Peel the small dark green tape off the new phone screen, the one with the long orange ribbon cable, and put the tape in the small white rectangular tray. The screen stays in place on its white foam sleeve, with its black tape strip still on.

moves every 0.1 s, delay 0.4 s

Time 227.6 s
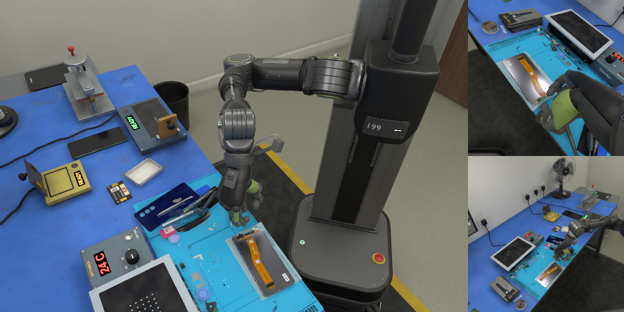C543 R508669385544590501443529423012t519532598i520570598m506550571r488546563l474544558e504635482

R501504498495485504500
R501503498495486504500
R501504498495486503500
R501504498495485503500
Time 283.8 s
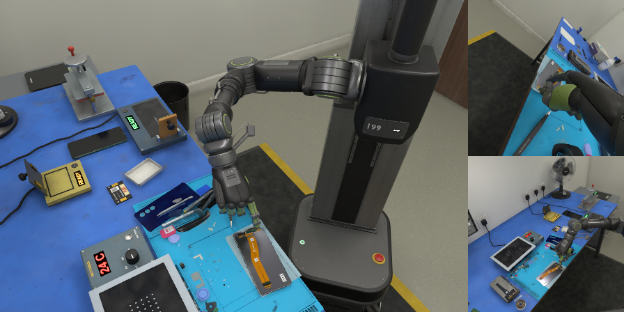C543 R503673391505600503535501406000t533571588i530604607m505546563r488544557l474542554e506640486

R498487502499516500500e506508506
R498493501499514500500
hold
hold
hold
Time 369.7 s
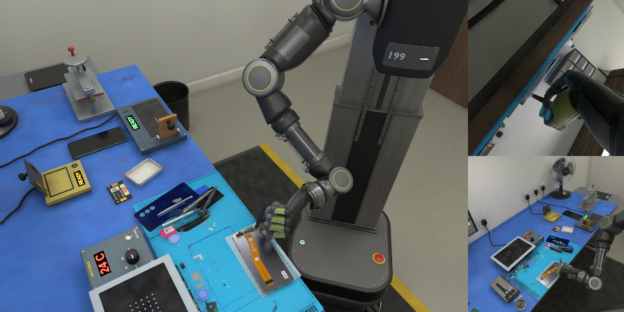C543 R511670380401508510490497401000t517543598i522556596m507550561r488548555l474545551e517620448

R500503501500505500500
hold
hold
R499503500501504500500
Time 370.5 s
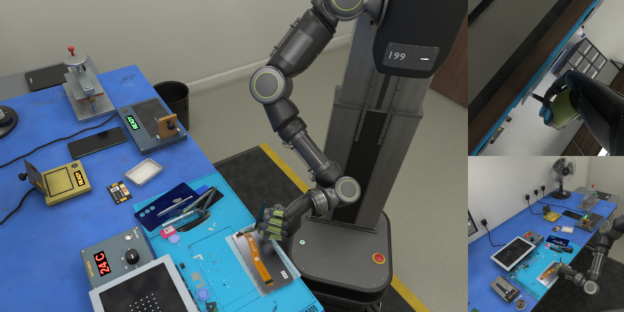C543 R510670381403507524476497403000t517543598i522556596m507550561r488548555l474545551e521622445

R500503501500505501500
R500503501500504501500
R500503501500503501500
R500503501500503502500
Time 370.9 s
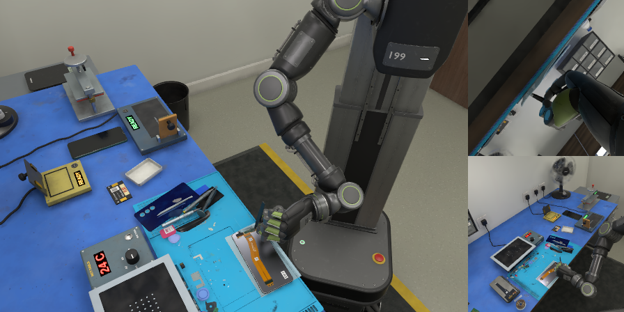C543 R510670381406507533466496406000t517543598i522556596m507550561r488548555l474545551e524624442

hold
R500503501500502501500
hold
hold
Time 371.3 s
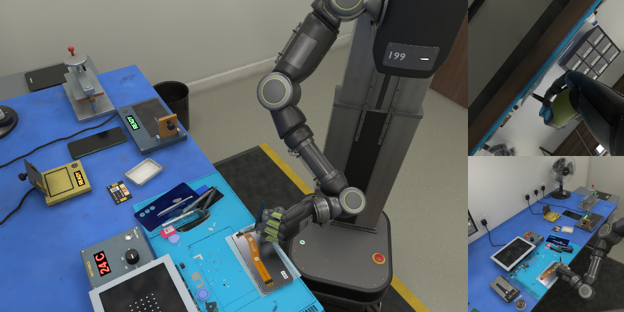C543 R510670381408506538461495408000t517543598i522556596m507550561r488548555l474545551e526625441

R500504501500500501500
R501504501500501501500
R501503501500501502500
R500503501500502502500
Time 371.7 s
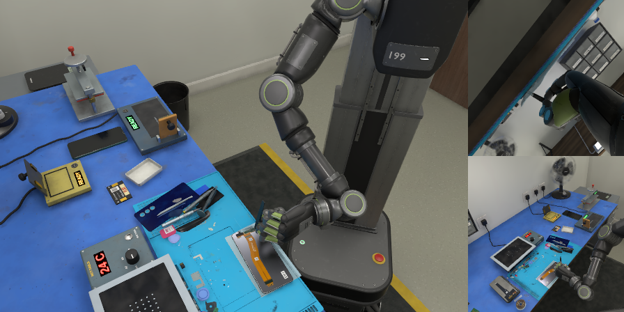C543 R510670381409505541459494409000t518543598i522556595m507550561r488548555l474545551e527625440

hold
R501503501499501502500
R501503502499501502500
hold
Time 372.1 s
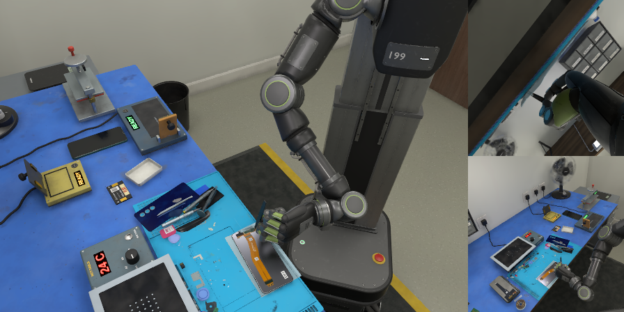C543 R511670381409504541459493409000t517543598i522556595m507550561r488548555l474545551e528625439

R500503501500501501500
hold
Rt503512493i504486486
hold
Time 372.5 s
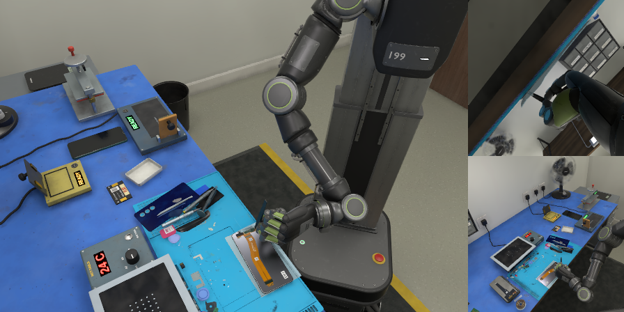C543 R511670381409502542458490410000t517542598i522556595m507550561r488548555l474545551e529626439

hold
R500503501500500501500
R501503501500500502500
R501503501499500503500
R501503501499500503500
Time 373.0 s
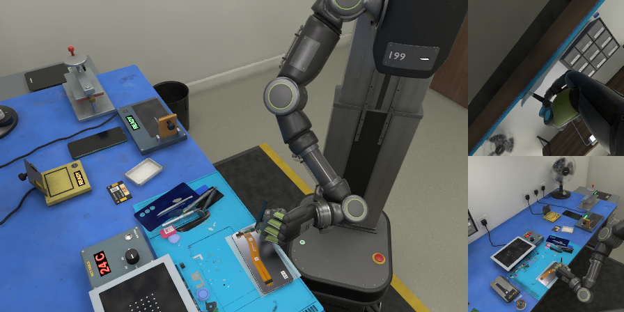C543 R511670381410501543457490410000t517542598i522556595m507550561r488548555l474545551e530626438

R501503502499500504500
R501503502499500504500e506504501
R501503501499500504500e507505502
R501503501499500503500
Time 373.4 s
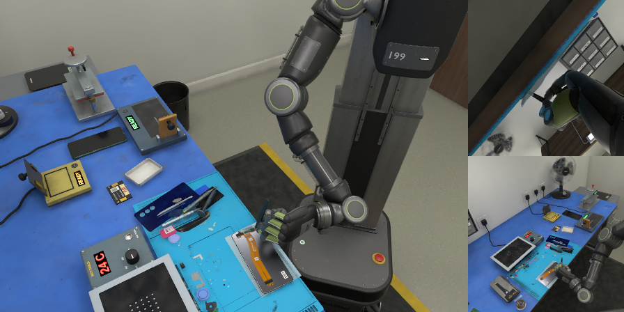C543 R511670381410499543458488410000t517542598i522556595m507550561r488548555l474545551e530626438

R501503501499500502500
hold
hold
R500503501500501501500
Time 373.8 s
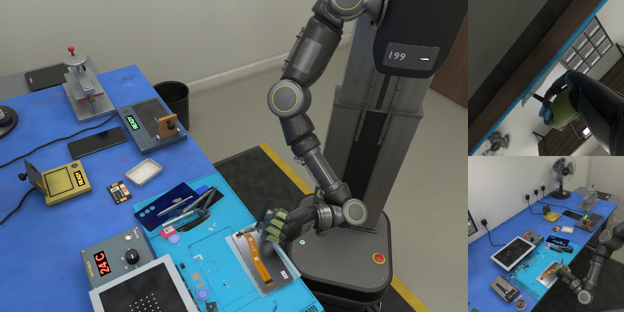C543 R512670381410495542459484410000t517542598i522556595m507550561r488548555l474545551e532628438

R500503502499501503500e506503501
R501503502499501504500e508505502
R501503501499501503500
R501503501499501504500
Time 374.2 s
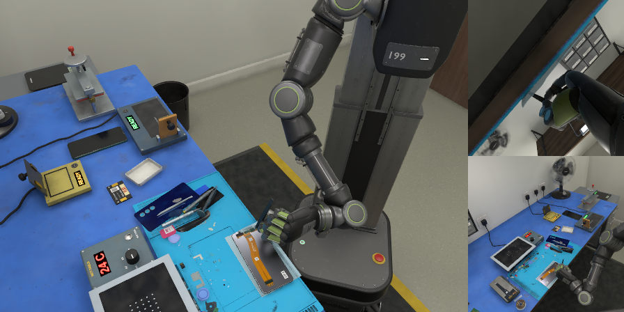C543 R512670381410494542459482410000t517542598i522556595m507550561r488548555l474545551e533628438

R501503501499501504500e509504501
R501503501499501504500
R501503502499500504500
R501503502499500503500
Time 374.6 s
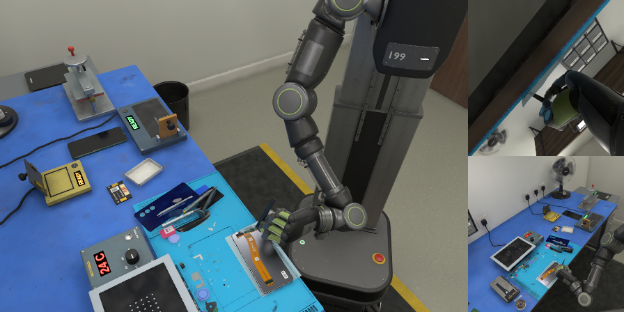C543 R512670382410491544459479411000t517542598i522556595m507550561r488548555l474545551e536629438

hold
hold
hold
R500501500500499500500e500501505
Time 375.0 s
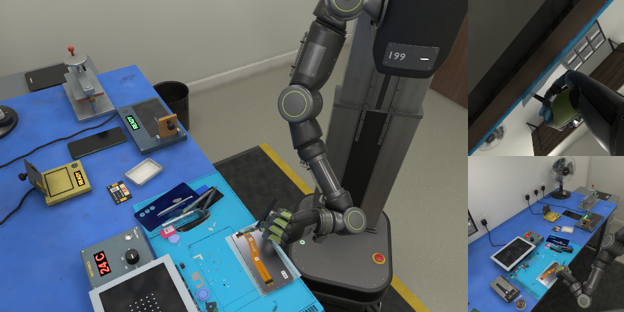C543 R513670382411487545460475412000t517542598i522556595m507550561r488548555l474545551e539631437

R500501501500497500500
R500500502500493500500
R500499503499489499500
R500499503497486498500
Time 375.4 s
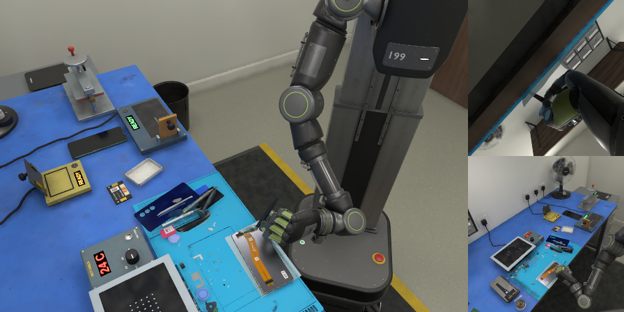C543 R513670382412486545460473412000t517542598i522556595m507550561r488548555l474545551e539631437

R500500503496484498500
R499500503497484498500t503513492i504486487
R499501503498485498500
R500501502499491499500
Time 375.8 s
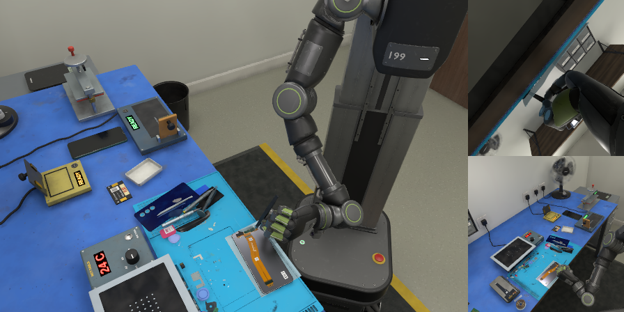C543 R513670383407488534470473409000t517542598i522556595m507550561r488548555l474545551e536631441

hold
R501501500
hold
hold
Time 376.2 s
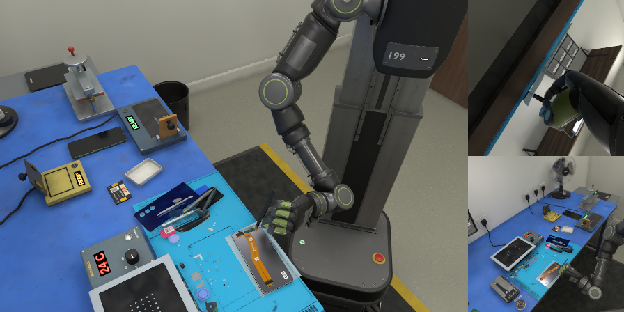C543 R512670383401492514489470405000t517542598i522556595m507550561r488548555l474545551e528628448

R499501499
R498501498
R497501498
R498501499
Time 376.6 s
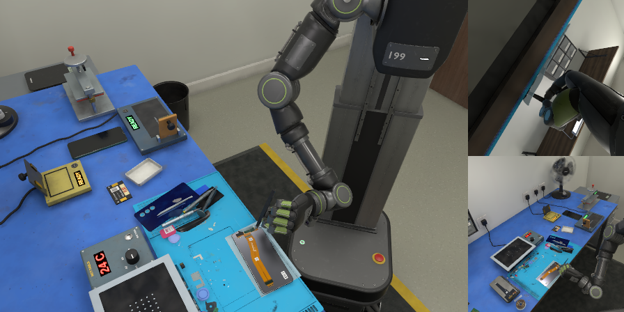C543 R512670384401491513490469405000t517542598i522556595m507550561r488548555l474545551e527627448

hold
R499501499
R499500499
hold
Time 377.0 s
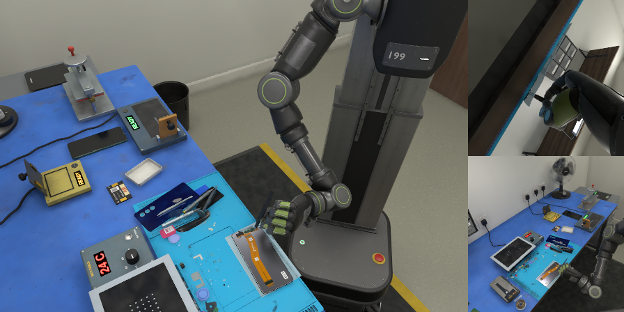C543 R512670383401491513490469405000t517542598i522556595m507550561r488548555l474545551e527627448

R500500500
R500500500
R500499500
hold
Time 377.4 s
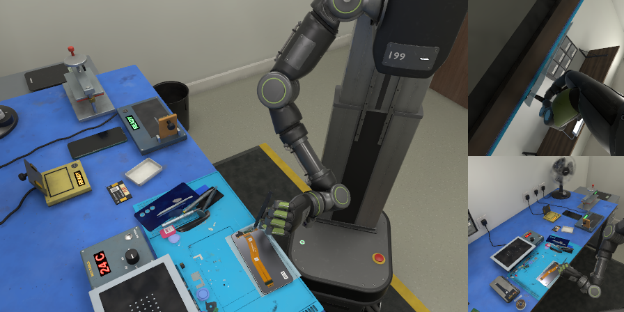C543 R511670383401491513490469405000t517542598i522556595m507550561r488548555l474545551e526627448

R500500499
R500500499
hold
hold
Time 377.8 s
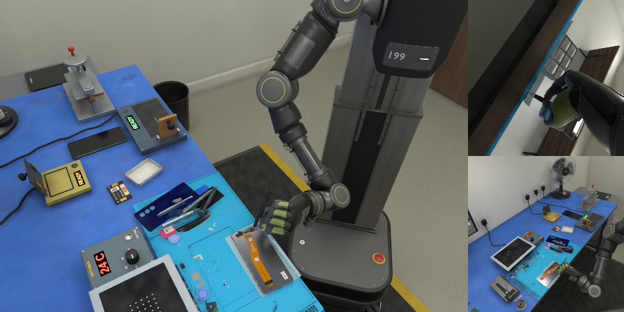C543 R511669383401491513490469405000t517542598i522556595m507550561r488548555l474545551e526627448

R500501500
hold
hold
R500500500
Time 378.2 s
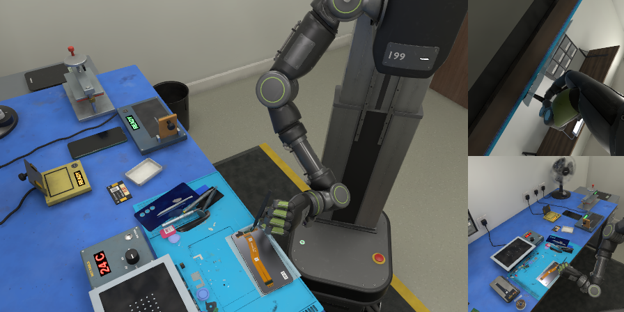C543 R511669383401491513490469405000t517542598i522556595m507550561r488548555l474545551e526627448

hold
R499500499
R499500499
R498500499
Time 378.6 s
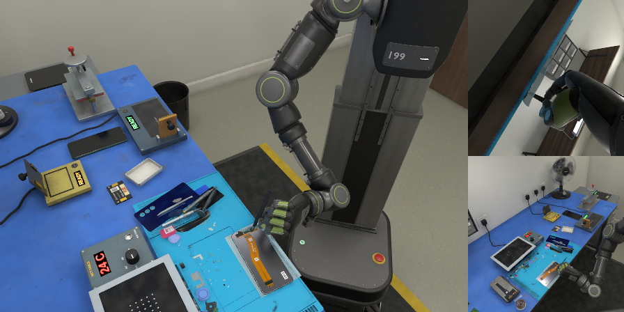C543 R510669383401491513490469405000t517542598i522556595m507550561r488548555l474545551e526627448

hold
R498500499
hold
hold
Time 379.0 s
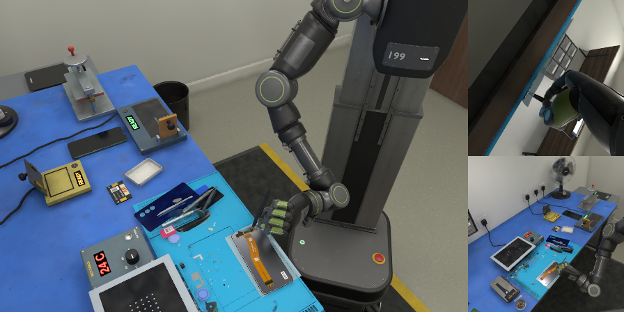C543 R510669382401491513490469405000t517542598i522556595m507550561r488548555l474545551e525626448

R500501500
hold
hold
R501501500
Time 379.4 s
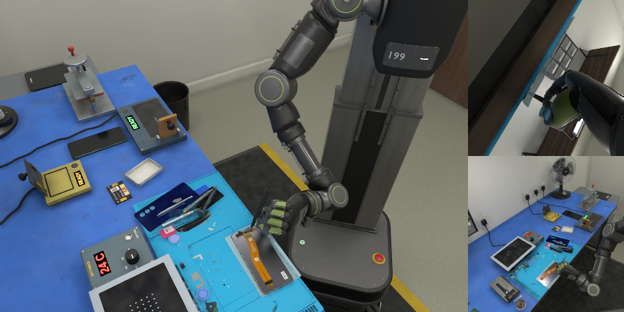C543 R509668382401491513490469405000t517542598i522556595m507550561r488548555l474545551e525626448

R503500501
R503498501
R502495501
R501488500e494497506
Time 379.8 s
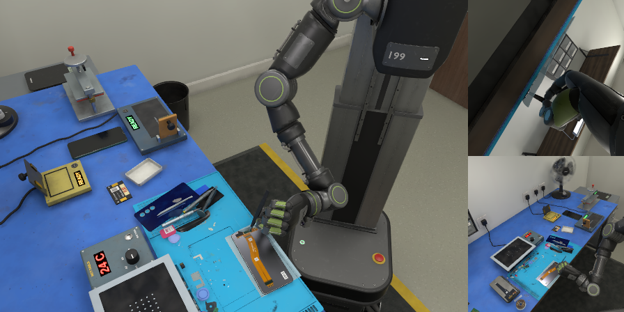C543 R509668382401491513490469405000t517542598i522556595m507550561r488548555l474545551e525626448

R501482500t503514491i503487488
R500477501498501497500
R499476501497502493500
R497484502496503488500
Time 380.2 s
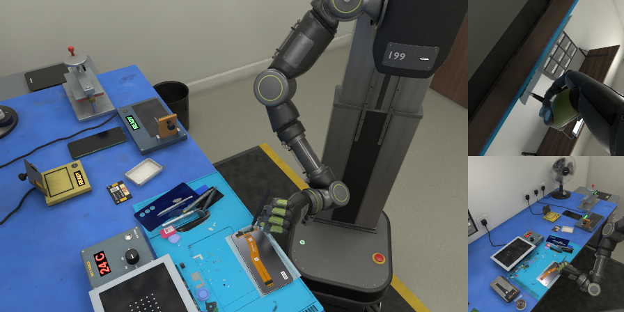C543 R510667382401491513490470405000t517542598i522556595m507550561r488548555l474545551e524626448

R496493503494505485500
R496499504493506483500
R496499503492506483500
R496500503492506484500e496497508
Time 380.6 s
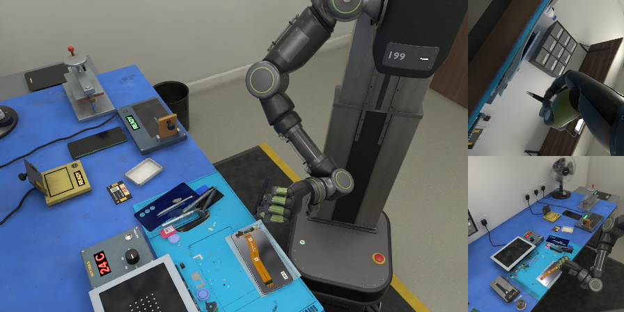C543 R510658383401499515486468406000t517543598i523556595m507550561r488548555l474545551e520622451

R495501504491506484500e497498508
R495501504491507484500e496497508
R495501504490507485500
R495502504490508485500
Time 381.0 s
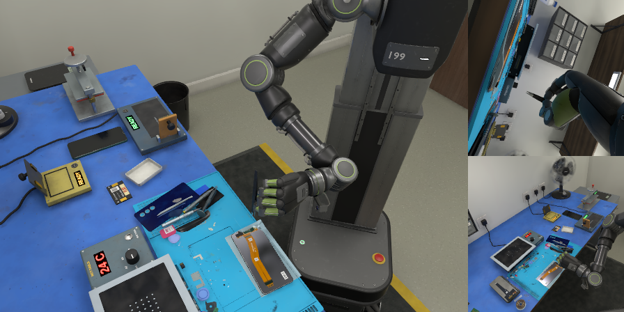C543 R508657384405524521471463412000t517543598i523556595m507550561r488548555l474545551e517620453

R495503504490508485500
R495503504490508486500
R495503505490509486500
R495504505489509486500
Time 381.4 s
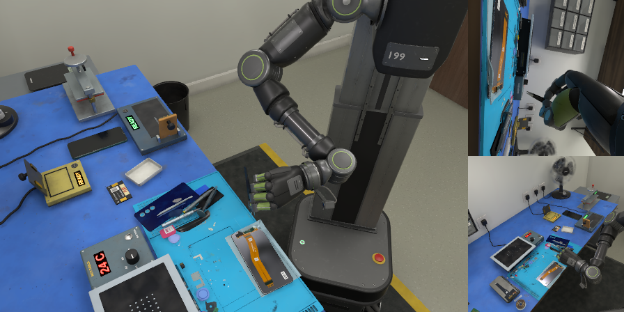C543 R506658386415546525455459421000t517543598i523556595m507550561r488548555l474545551e515619456

R495505504489509487500
R495505504489509487500e494493505
R494505504489510487500e491489503
R494506505489510488500e490487502
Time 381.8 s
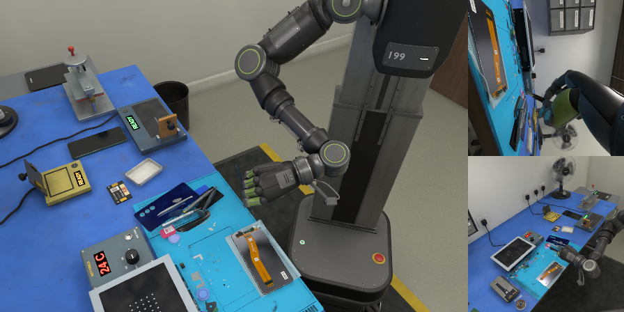C543 R504659388430566526437459433000t517543598i523556595m507550561r488548555l474545551e514617459

R494507505489510488500e491487503
R495508505489511488500e491486503
R495508505489511488500e491485503
R495509505489511488500e491485503
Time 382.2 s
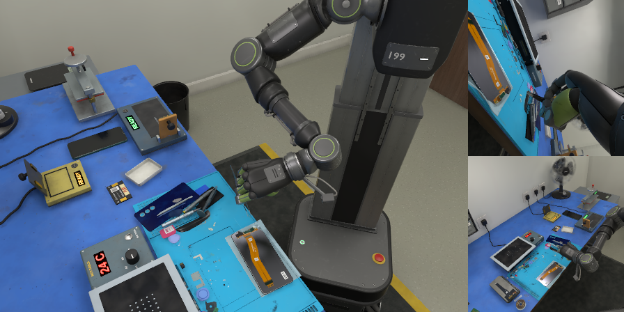C543 R502662390446581522423462449000t517543598i523556595m507550561r488548555l474545551e511614461

R495510505489511488500e491485504
R494510505489511489500e492485504
R494510505490512489500e492483503
R495511506490512489500e493484503
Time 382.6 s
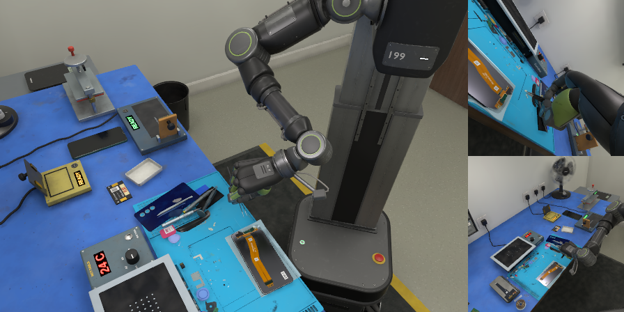C543 R500665392463592514411469467000t517543598i523556596m507550561r488548555l474545551e508609462

R495512506490512489500e493484503
R495513506490512489500e494485504
R494513505490512489500e495485503
R496511504492511491500e496488502
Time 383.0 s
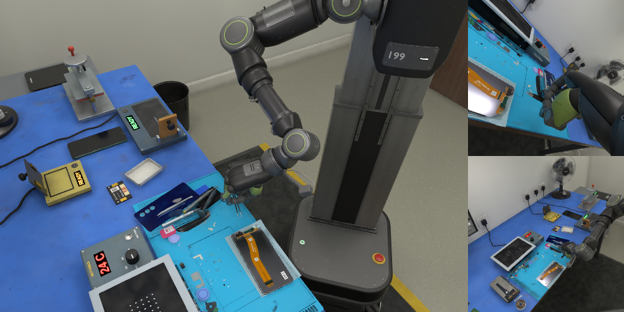C543 R498669394480598504403481487000t517543598i523556596m507550561r488548555l474545551e505603464

R497508503494508493500e497490500
R499505502497504496500e498494501
Re499497500
hold
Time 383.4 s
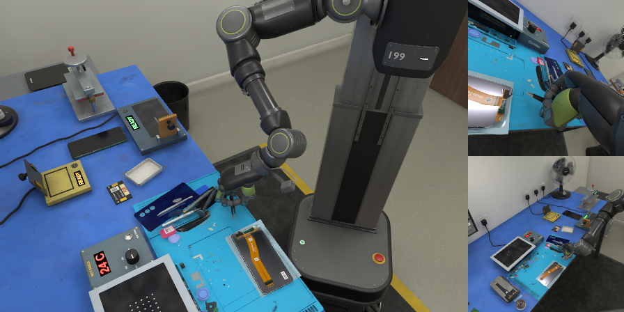C543 R496675396494599492400495505000t517543598i523556596m507550561r488548555l474545551e502597465

R500500500
hold
R500504500
R501509500
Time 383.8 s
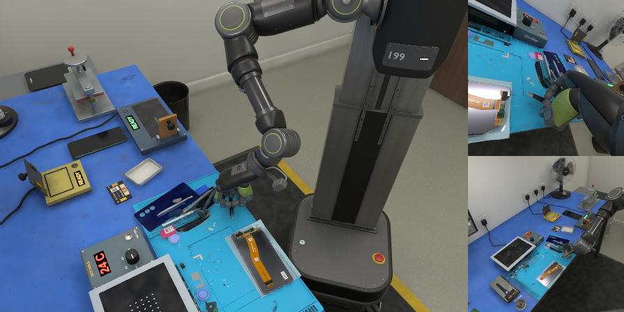C543 R496676396499599488401500511000t517543598i523556596m507550561r488548555l474545551e501594465

R501512500
R501511500
R501509500
R501506500
R501504500
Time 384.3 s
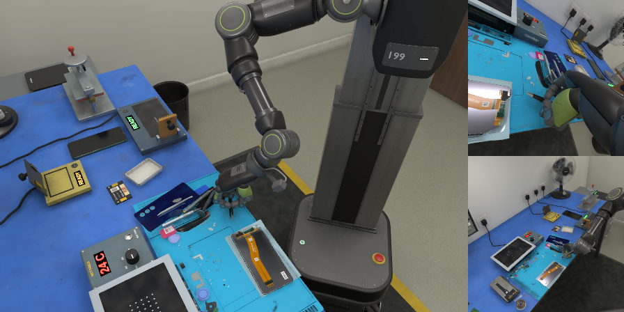C543 R496677396498599488401500511000t517543598i523556596m507550561r488548555l474545551e502595465

hold
hold
hold
Rt502507496i501493495
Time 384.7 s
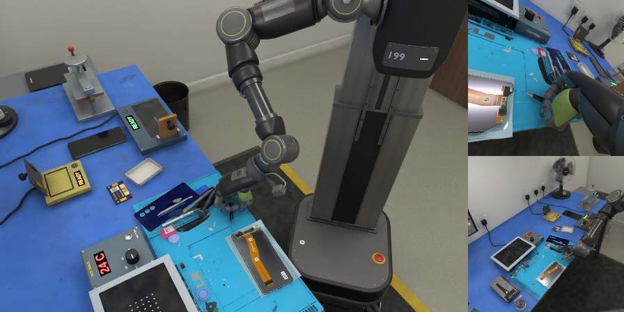C543 R496681397499599488401500511000t517543598i523556596m507550561r488548555l474545551e502597464

Rt500500501i500499500
Rt500499500i500501500
Rt500498500i500502500
Rt500497499i500502500
Rt500497500i499503501
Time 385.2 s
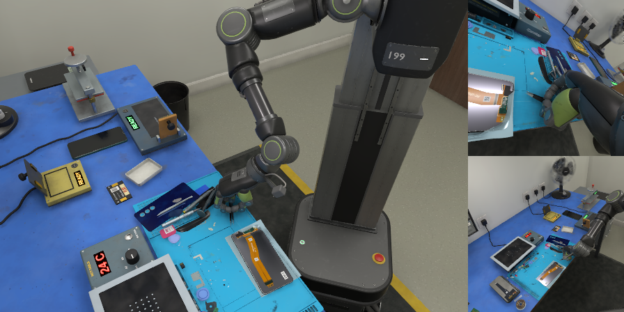C543 R496681397499599488401500511000t517543598i523556596m507550561r488548555l474545551e502597464

Rt500491500i498509502m500499504r500499502l500499502
Rt501490500i498508501m500500505l500498503
Rt501495499m500500505r500499505l500499505
Rt501500500m499500505r500499503
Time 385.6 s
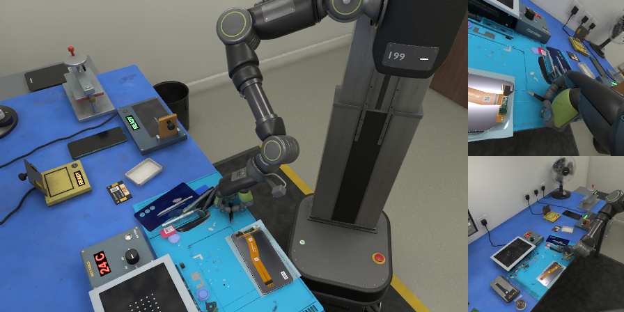C543 R496681397499599488401500511000t517541598i523558596m507550561r488548555l474545551e502597464

Rt500502500m499500505r500500502
Rt500502500r500500504l501500502
hold
hold
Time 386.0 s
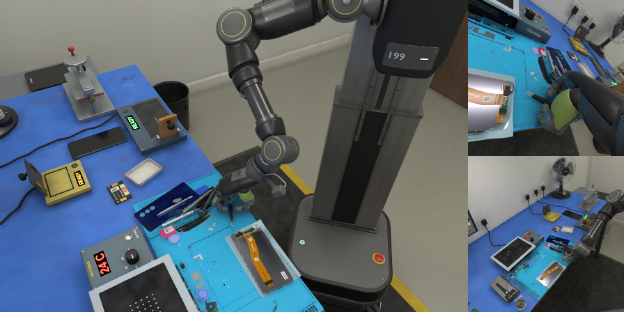C543 R496681397498599488401500511010t518532598i521566597m507550566r488547558l474544554e502597464

Rl500500501
hold
hold
R500497500
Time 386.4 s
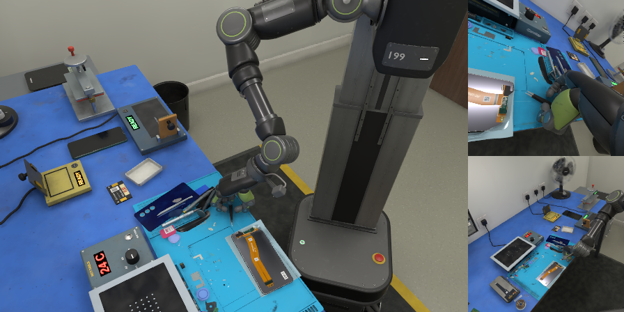C543 R496681397498599488401500511008t518534598i521567597m506550570r488546562l474544557e502597464

R500493500
R501489499
R502487498
R506487493500496499500
R512490487500490498500
R518495480500485497500
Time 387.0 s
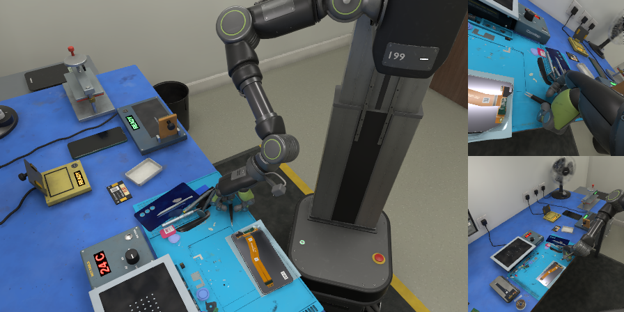C543 R496680397498599488401500511007t518535598i521567597m506550570r488547563l474544558e502596465

R522499476500482496500
R522505476501482496500
R520510479500485497500
R513514486500490498500
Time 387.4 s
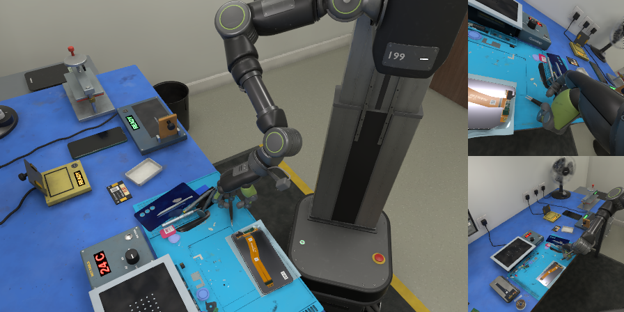C543 R498675394501599488400501505007t518535598i521567597m506550570r488547563l474544558e501594465

R506514494
R502510499
hold
hold
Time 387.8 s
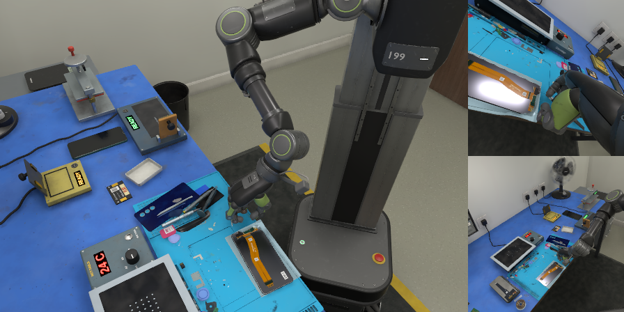C543 R506676385508599489402506481007t518535598i521567597m506550570r488547563l474544558e502597462

hold
R501502499t500500499i500499499
R502503498t501504497i501496498m500500499r500500499l500500499
R502503498t500500499i500499499m500500501r500499500l500500499
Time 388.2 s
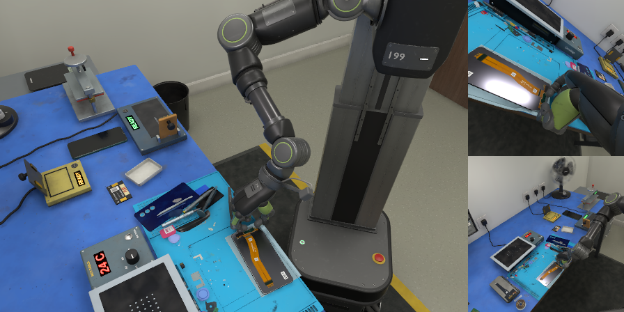C543 R507680383509599490403507477007t518535598i521567597m506550570r488547563l474544558e503600461

R501503499t501504498i501496499m500500499r500500499
Rt500499502i500501501m500500501r500500501l500500501
R500502500t500501500i500498500l500500501
R500501499500499500500t499499502i499501501
R499501499
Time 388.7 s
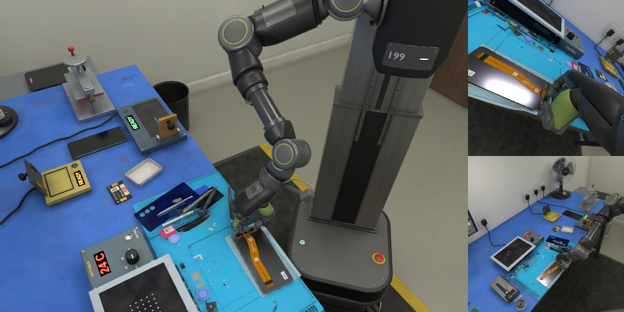C543 R508680382510599490403507478004t519537596i521564596m506550570r488546563l474544557e503600460

Rt500499501
R499500500i500501500
R499499499
R499499499
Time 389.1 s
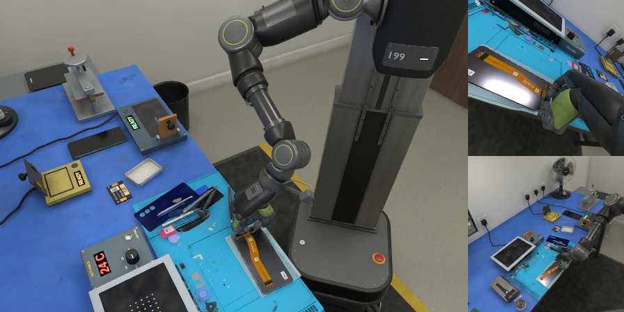C543 R508681382510599490403507477003t519537597i521564596m506550571r488546564l474544558e503601460

hold
R500500500
hold
hold
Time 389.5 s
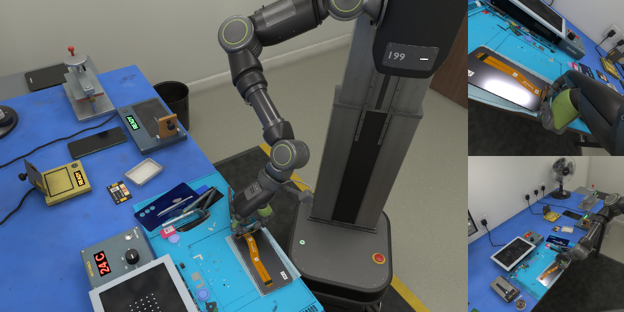C543 R507681382510599490403507477005t519536598i521565597m506550571r488546564l474544558e503600460

hold
R501501500
R502502500
R502503501
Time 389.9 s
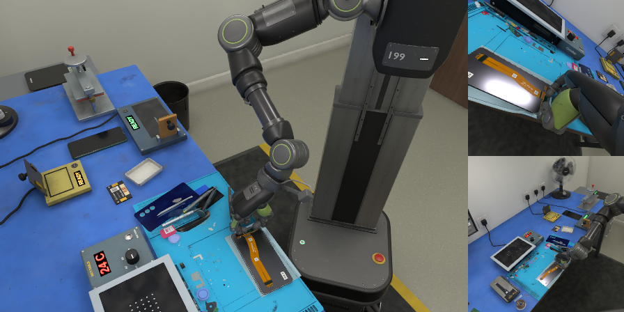C543 R507680382510599490403507477005t519536597i521565597m506550571r488546564l474544558e503600460

R502503501
hold
hold
hold
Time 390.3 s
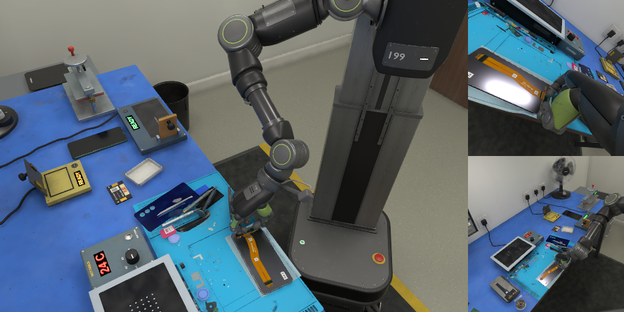C543 R507680382510599490403507477005t519536598i521565597m506550571r488546564l474544558e503600460

R500501499
R499501499
hold
hold
R500500500
